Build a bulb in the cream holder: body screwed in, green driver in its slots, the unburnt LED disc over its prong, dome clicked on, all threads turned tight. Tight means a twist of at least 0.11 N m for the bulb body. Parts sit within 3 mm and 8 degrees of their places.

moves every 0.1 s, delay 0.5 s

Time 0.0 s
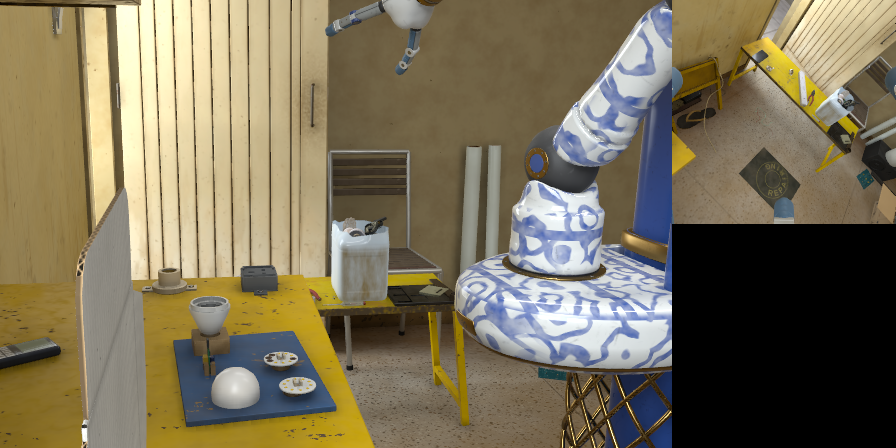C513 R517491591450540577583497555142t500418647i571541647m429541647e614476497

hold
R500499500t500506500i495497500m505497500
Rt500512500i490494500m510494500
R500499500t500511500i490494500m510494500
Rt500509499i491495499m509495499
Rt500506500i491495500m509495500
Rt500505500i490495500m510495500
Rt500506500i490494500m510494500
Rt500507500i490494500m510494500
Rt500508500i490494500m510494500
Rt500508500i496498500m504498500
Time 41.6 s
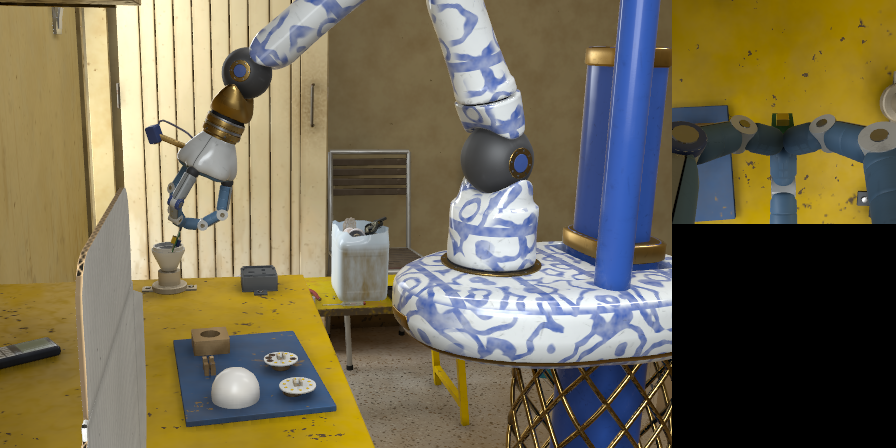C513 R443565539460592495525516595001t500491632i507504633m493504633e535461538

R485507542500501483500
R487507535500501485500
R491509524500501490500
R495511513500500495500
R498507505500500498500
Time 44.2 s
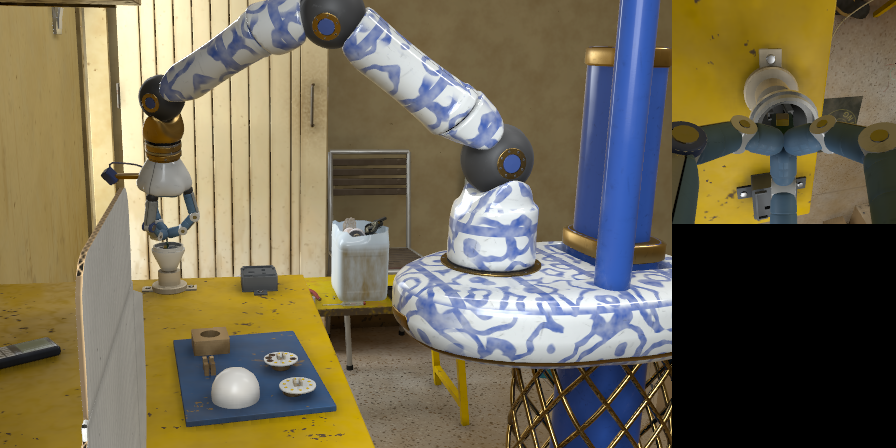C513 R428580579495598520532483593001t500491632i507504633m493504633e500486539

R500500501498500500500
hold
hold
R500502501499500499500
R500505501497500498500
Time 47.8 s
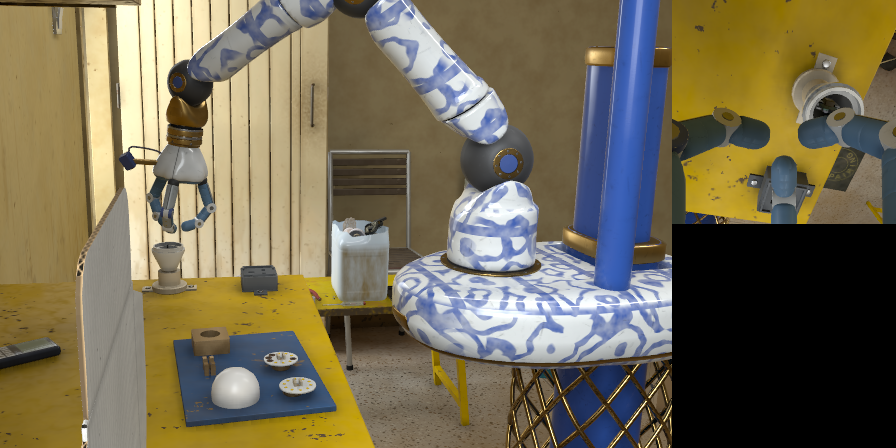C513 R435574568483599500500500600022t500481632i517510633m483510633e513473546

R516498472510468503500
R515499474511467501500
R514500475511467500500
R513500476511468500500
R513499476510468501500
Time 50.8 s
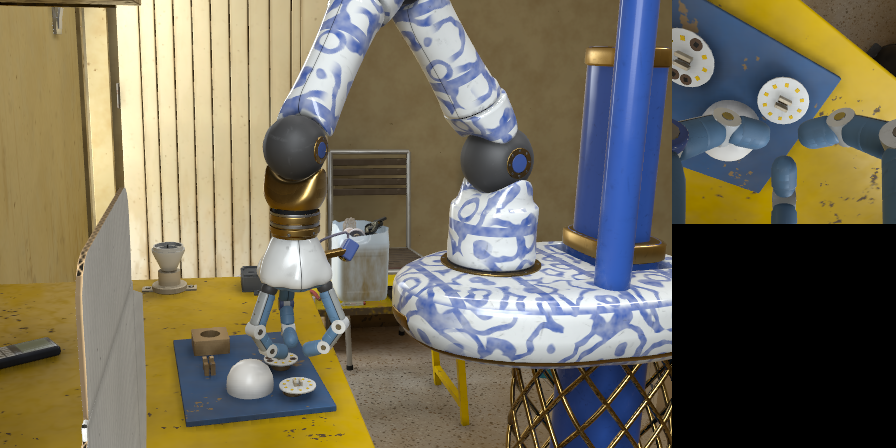C513 R492588471500600500526500403022t500481632i517510633m483510633e522471523

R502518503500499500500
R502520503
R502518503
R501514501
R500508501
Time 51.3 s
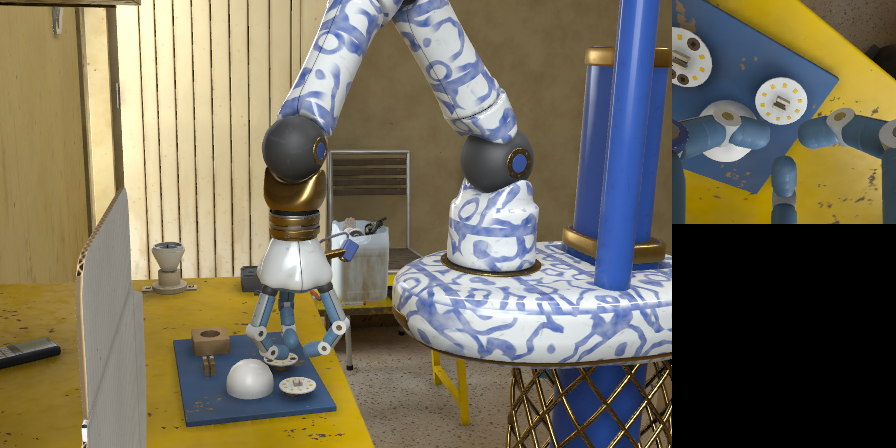C513 R492589471501600500526500403022t500481632i517510633m483510633e522472523

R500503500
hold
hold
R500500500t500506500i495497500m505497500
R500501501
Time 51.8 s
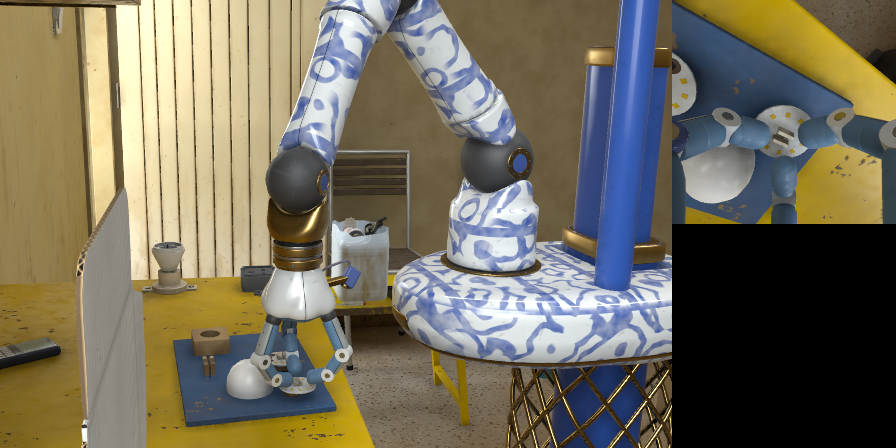C513 R493598473501600500526500404022t500481632i517510633m483510633e519475520

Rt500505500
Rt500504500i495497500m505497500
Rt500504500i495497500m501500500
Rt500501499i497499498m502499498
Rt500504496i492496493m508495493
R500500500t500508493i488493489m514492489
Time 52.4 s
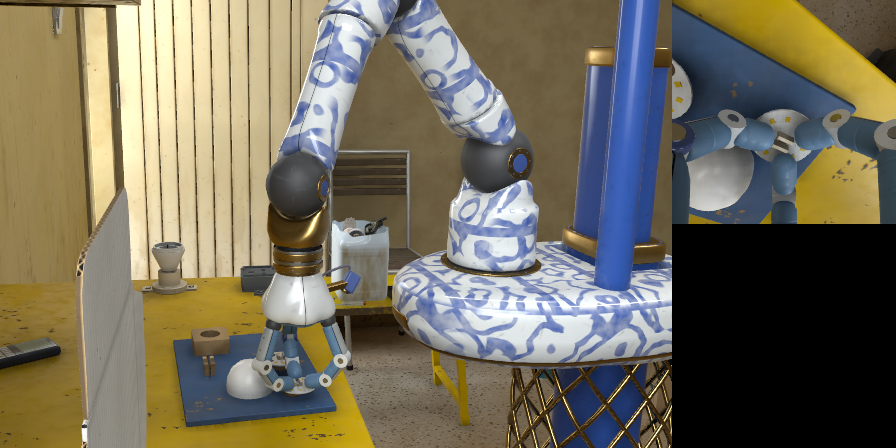C513 R493599473501600500526500404014t500485633i513508633m487508633e518476520

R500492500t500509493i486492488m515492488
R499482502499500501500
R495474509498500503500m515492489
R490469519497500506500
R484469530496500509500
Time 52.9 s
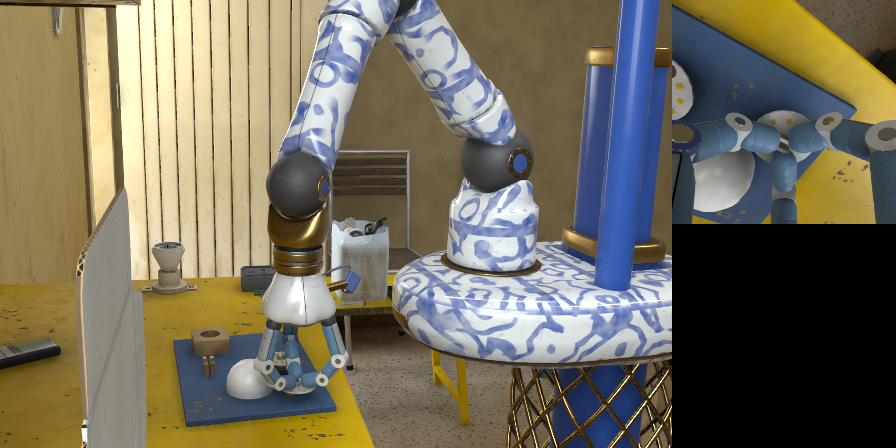C513 R493599473501600500526500404009t500488632i510506632m488506632e518476520

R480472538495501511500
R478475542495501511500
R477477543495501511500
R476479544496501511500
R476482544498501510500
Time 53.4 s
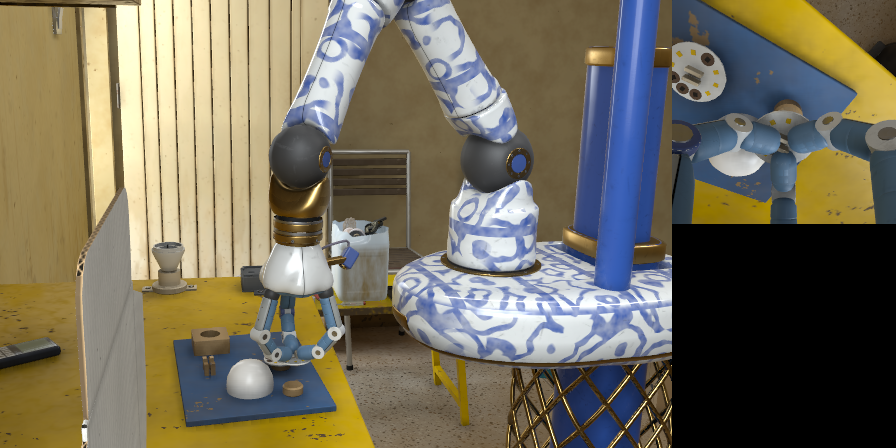C513 R491589476496600497526498404008t500488632i511506632m489506632e524469526

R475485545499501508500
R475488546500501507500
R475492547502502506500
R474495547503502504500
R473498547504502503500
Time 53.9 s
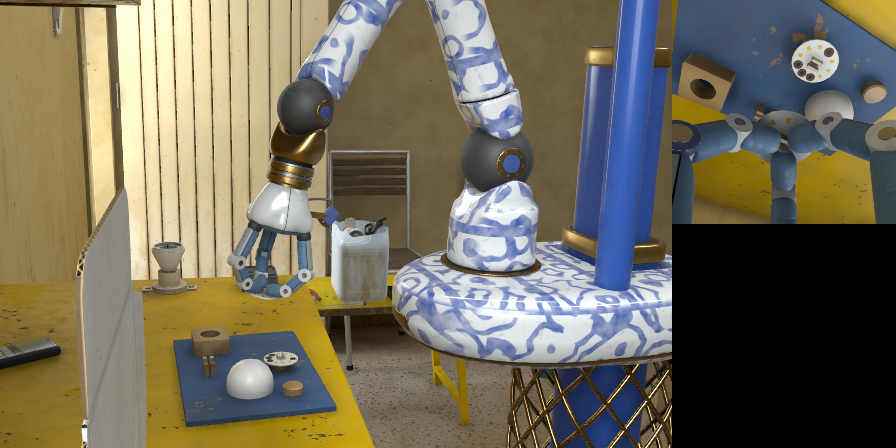C513 R478576498476596488526494404008t500488632i511506632m489506632e538459542

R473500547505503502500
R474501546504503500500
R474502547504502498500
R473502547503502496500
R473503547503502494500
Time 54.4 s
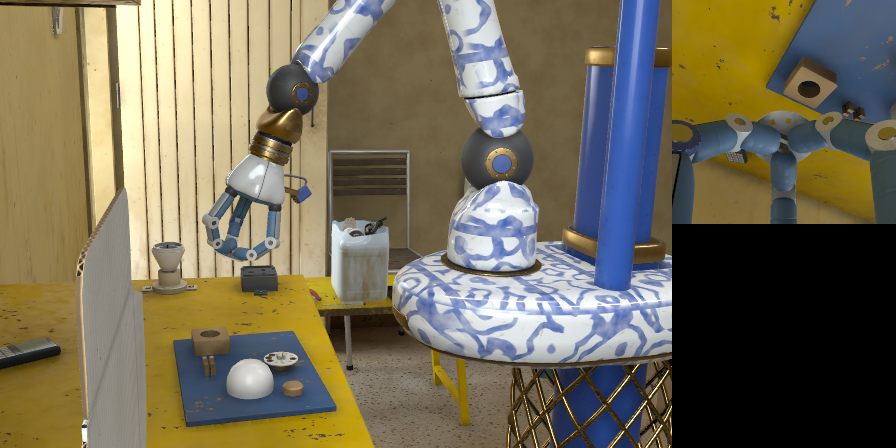C513 R464571521465593489524497403008t500488632i511506632m489506632e542458550

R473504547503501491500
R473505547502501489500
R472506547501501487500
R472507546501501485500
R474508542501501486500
